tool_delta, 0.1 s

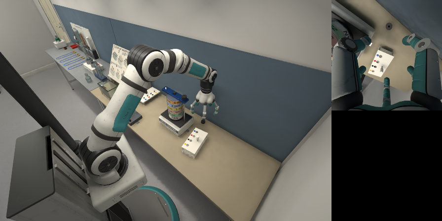R 176 694 703, -1 100 0, 44 0 -90, 118, tips 0 -68 147, 64 -21 147, 39 54 147, -39 54 147, -64 -21 147. Base. Camera 1696, -6 69 72, 100 9 0

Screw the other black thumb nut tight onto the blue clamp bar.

R506491545500501481501t500500500i501500500m500500500r500500500l499500500 B500500500
